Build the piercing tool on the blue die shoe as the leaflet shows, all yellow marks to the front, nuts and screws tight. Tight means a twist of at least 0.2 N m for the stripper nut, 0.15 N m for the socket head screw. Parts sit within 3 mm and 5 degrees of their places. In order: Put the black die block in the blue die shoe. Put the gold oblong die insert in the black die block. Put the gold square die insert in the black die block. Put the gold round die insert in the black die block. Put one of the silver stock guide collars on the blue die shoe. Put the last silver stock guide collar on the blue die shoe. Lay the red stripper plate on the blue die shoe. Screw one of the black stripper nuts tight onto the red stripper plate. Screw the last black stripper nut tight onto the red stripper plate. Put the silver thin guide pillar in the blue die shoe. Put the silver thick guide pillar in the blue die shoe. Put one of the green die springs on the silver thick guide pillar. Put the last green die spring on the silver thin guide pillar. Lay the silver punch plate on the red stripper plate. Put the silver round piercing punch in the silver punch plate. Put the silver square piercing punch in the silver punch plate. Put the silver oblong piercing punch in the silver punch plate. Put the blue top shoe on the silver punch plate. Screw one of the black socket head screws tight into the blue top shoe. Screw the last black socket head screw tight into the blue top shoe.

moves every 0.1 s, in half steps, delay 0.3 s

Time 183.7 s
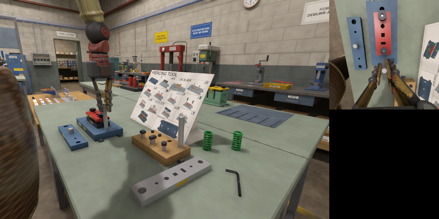C515 R439544412500600500575500566015e419379372

hold
hold
hold
hold
hold
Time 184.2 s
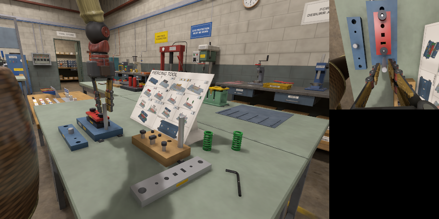C515 R439544412500600500575500566025e419379372

hold
hold
R501496498
R501486498
R499472497502500501509
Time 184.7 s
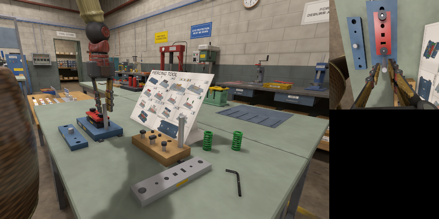C515 R439544412500600500575500566025e419379372

R500454496
R506440492
R534436482
R564442467
R591458454497500501500
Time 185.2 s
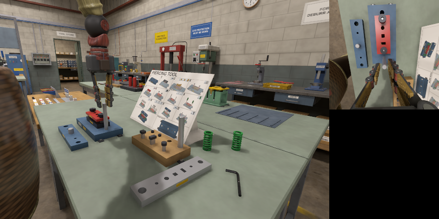C515 R439539412500600501575500566025e417376369

R607472448
R614482447
R616488443
R615492441
R615494441
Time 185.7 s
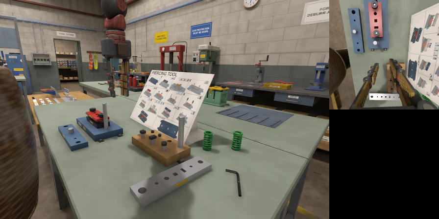C515 R460525402499600500575500566034e422369357

R614496442
R614502442
R608508446
R598514451
R578522462
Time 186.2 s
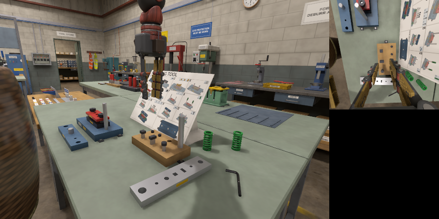C515 R488524389499600501575501566034e437372350

R556528472
R529526484
R509520493
R498510499
R498502499
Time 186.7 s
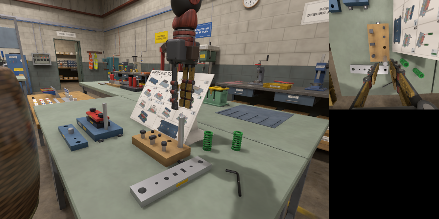C515 R513530377498600500575501566034e452379346

R498498499
hold
hold
hold
R496496500
R493496501
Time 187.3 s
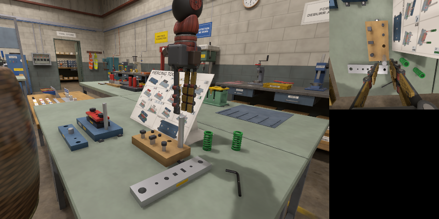C515 R514533377499600500575500566034e454382347

hold
hold
hold
R497516501
R497534501
R496540500
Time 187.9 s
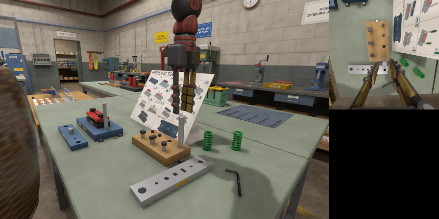C515 R514533377499600500575500566034e454382347

R498532499
R496528498501500498500
R496524498
R496514498
hold
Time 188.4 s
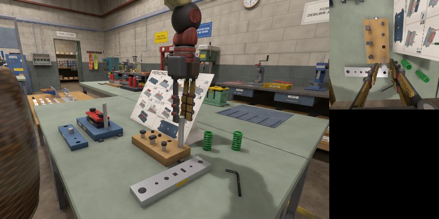C515 R514541377499600500575501566034e458387349

hold
R496496500500500500475
hold
R498496499
hold
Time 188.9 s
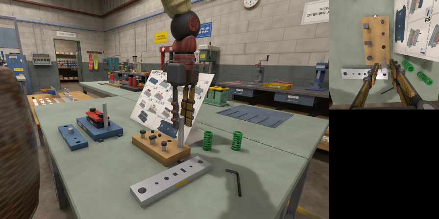C515 R514545377500600500575500566034e459389350

hold
hold
hold
hold
hold
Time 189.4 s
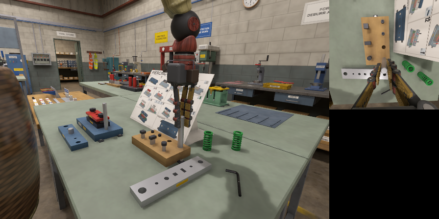C515 R514545377500600500575500566018e459389350

hold
R496486498
R496472500
R495452502
R487436505
R464432524
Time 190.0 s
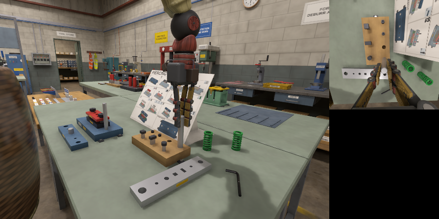C515 R514544377500600500575500566018e459389349

R433440543
R412454558
R400464566
R395472568
R395476568
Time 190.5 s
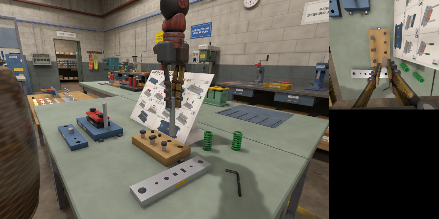C515 R504529384500600500575500566018e448378349

R395478568
R394480570
R395482572
R393482572
R394482570
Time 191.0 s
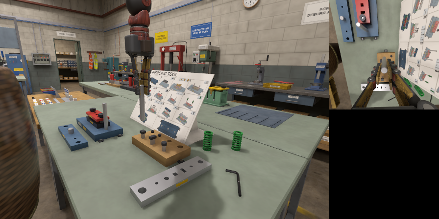C515 R476523403501600499575500566018e431371356

R394482570
R396482570
R396480570
R396482570
R396488569
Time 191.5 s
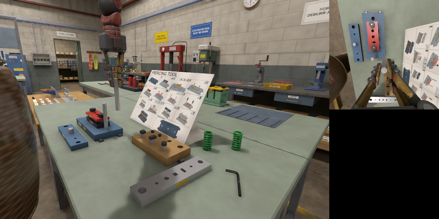C515 R450520420501600499575500566018e416368363

R396502569
R401516568
R416542558
R435562544
R462568523
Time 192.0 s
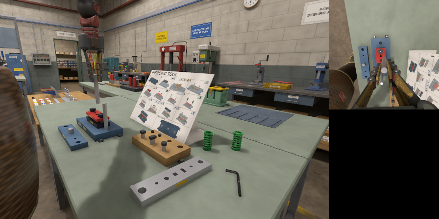C515 R418518441501600499575500566018e403369371

R484560511
R496544500
R502526496
R502510496502500501500
R501500498
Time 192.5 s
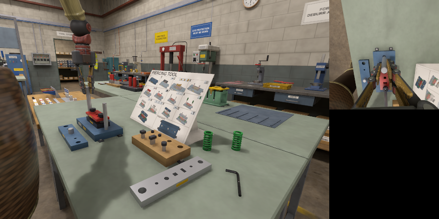C515 R406534450500600499575500566018e398380385

hold
hold
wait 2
R502494494
R504494495
R504494495
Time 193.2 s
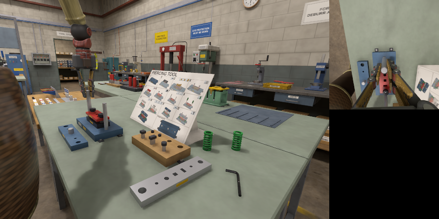C515 R406537450500600500575500566018e398383387

hold
hold
hold
R500498496
R500500496
R500502496
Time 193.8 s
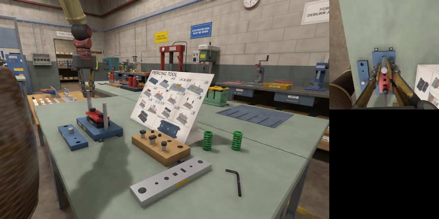C515 R407537450500600500575500566018e399383387

R500500496
R500500496
hold
R501500498
R501500498
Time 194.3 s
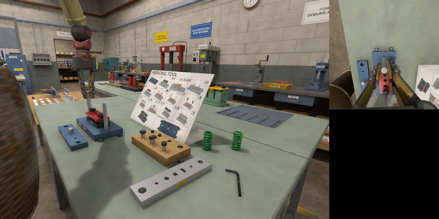C515 R406539449500600500575500566018e399383388

R502504496
R502508496
R502496496
hold
hold
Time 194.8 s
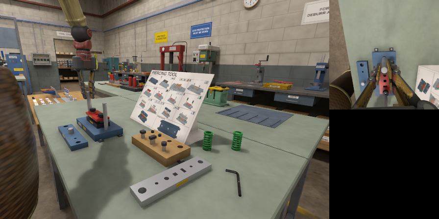C515 R406539450500600500575500566018e399384388

R500494496
hold
hold
R501496494
R501498494
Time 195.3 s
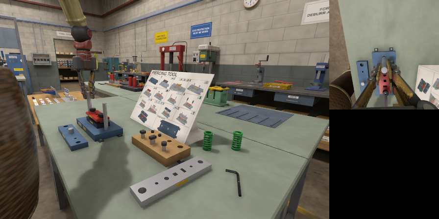C515 R406539450500600500575500566017e399384388

hold
R502498496
hold
hold
R501498498
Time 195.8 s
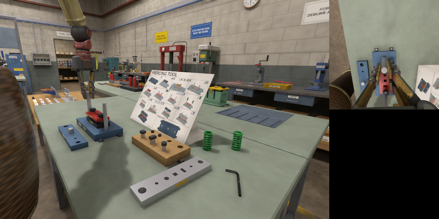C515 R406539449500600500575500566017e399384388

hold
R499498497
hold
hold
R500498496
hold
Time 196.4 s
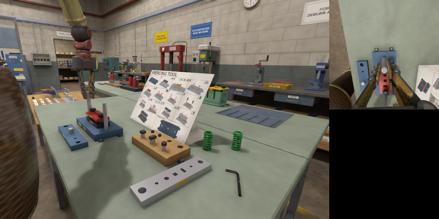C515 R406539449500600500575500566017e399384388

R501500494
hold
R502500496
hold
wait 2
R501498498
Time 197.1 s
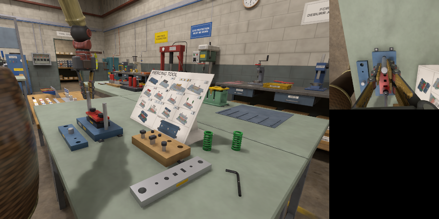C515 R406539449500600500575500566017e399384388

R503498499
hold
R501498498
R498498499
R497498497
hold
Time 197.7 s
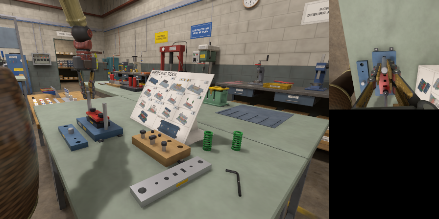C515 R406539450500600500575501566017e399384388

R498498495
R499498493
hold
R501498494
R503498493
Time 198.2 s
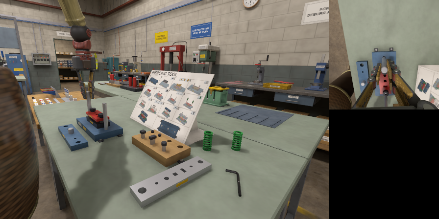C515 R406539450500600500575500566017e398384388

hold
hold
R503498497
hold
R503498499
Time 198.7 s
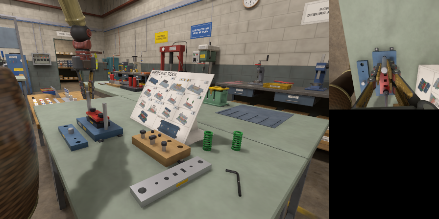C515 R406539449500600500575500566017e399383388

R502498501
hold
R499500502
hold
R499500497
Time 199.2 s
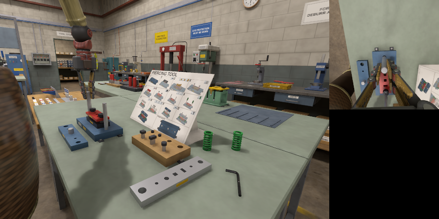C515 R407539449500600499575501566017e399384388

hold
hold
R500496496
R500494496
R499490497
R501488498
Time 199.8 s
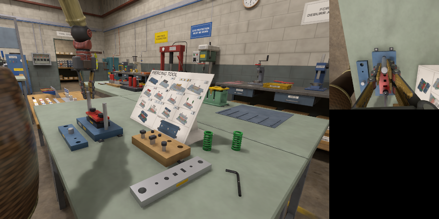C515 R406539449500600500575500566017e399384388

R501486498
R501488498
R501490498
hold
R501494498
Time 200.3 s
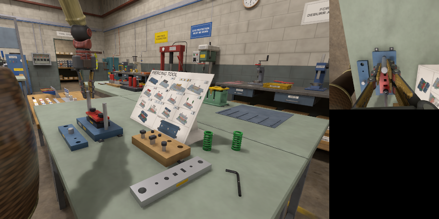C515 R406538449500600500575500566017e399383387

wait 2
R502496496
R502500496
R501500498
R501500498
R499500497
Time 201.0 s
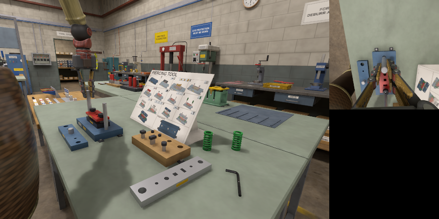C515 R406538449500600500575500566017e399383387

R500500496
R502498496
R502500496
R502504496
R501496498
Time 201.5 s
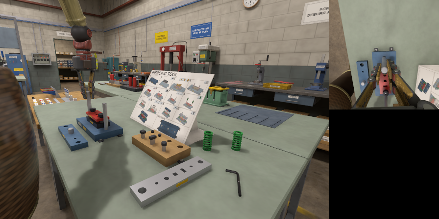C515 R406539450500600500575500566017e399384388

hold
hold
R500494496
hold
hold
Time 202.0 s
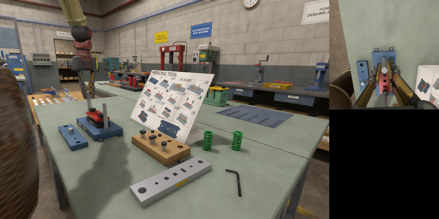C515 R406539450500600500575500566017e399384388

R500496496
R501498494
R502498494
R502498496500502500500
hold
R501498498
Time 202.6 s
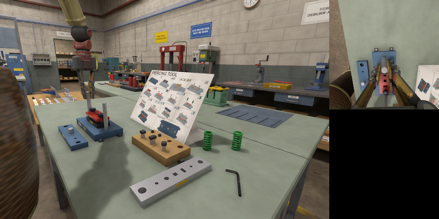C515 R406539449500600500575500566017e399384388

R501498498
hold
R499498497
hold
hold
R500498496
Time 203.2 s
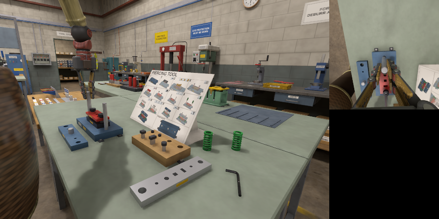C515 R406539449500600500576500565017e399384388

hold
R501498494
R502500496
hold
hold
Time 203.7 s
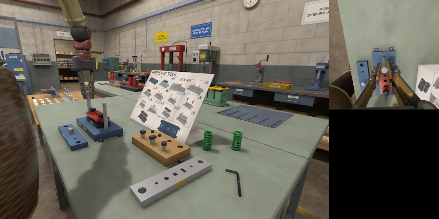C515 R406539449500600500576500565017e398384388

hold
R501498498
R500498500
hold
R498498499
R497498497
hold
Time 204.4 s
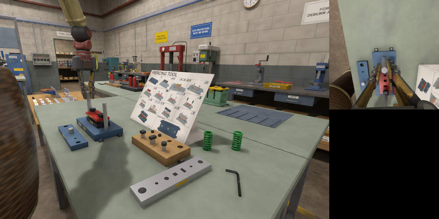C515 R406539450500600500576500565017e399384388

R500498496
R501498494
hold
R501498492
R503498493
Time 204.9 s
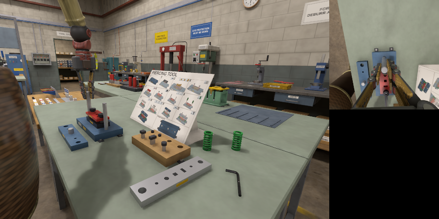C515 R406539450501600500576500565017e398384388

hold
R503498497
R503498499
hold
R502498501
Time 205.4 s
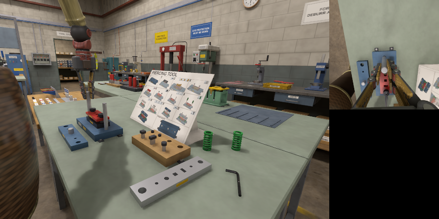C515 R406539449500600500576500565017e399383388

hold
R502498501
R499498502
hold
R499498497
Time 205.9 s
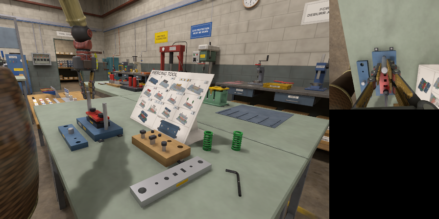C515 R407539449500600500576500565017e399384388

hold
R500500496
hold
hold
R499496497
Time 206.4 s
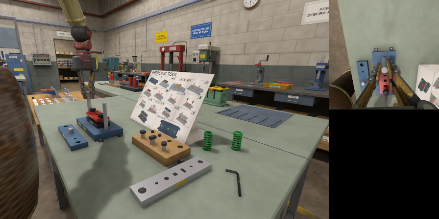C515 R406539449500600500576500565017e399384388

R499494497
R501490498
R501488498
R501486498
R501488498
R501490498
